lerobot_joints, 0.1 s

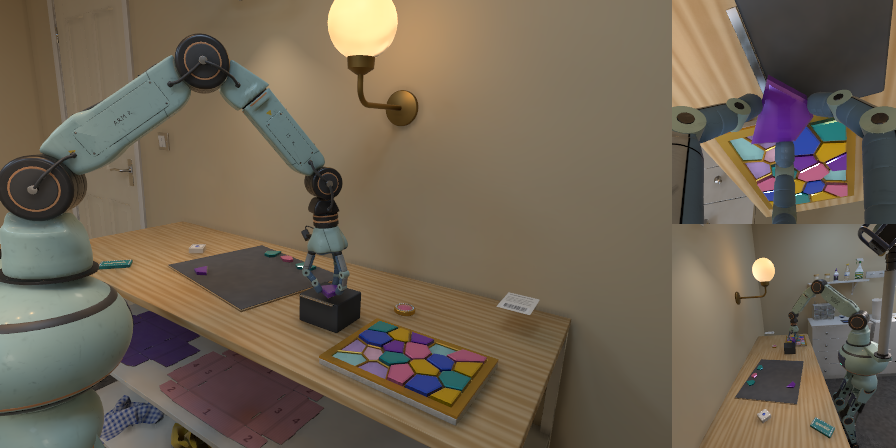R joints 36 42 94 -2 36 12, 445 -342 115, 3 -9 -100, 70 -71 9, 42, tips 0 -28 146, 26 15 147, -25 16 146. Torso joints 321. Base. Camera -322 -902 493, 79 57 -23, 59 -81 2
{"j1.pos": 35.7, "j2.pos": 42.3, "j3.pos": 94.1, "j4.pos": -1.9, "j5.pos": 36.0, "j6.pos": 11.7, "grip.pos": 30, "thumb_x.pos": 0.0, "thumb_y.pos": -27.9, "thumb_z.pos": 146.4, "index_x.pos": 25.7, "index_y.pos": 14.8, "index_z.pos": 146.6, "middle_x.pos": -25.5, "middle_y.pos": 15.6, "middle_z.pos": 146.4, "t1.pos": 320.7, "forward.pos": 0.0, "left.pos": 0.0, "turn_left.pos": 0.0}

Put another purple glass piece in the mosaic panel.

{"j1.pos": 42.0, "j2.pos": 43.7, "j3.pos": 91.7, "j4.pos": -1.8, "j5.pos": 36.3, "j6.pos": -7.6, "grip.pos": 19, "thumb_x.pos": 0.0, "thumb_y.pos": -19.1, "thumb_z.pos": 143.7, "index_x.pos": 14.8, "index_y.pos": 8.8, "index_z.pos": 142.4, "middle_x.pos": -14.8, "middle_y.pos": 8.9, "middle_z.pos": 142.8, "t1.pos": 320.7, "forward.pos": 0.0, "left.pos": 0.0, "turn_left.pos": 0.0}
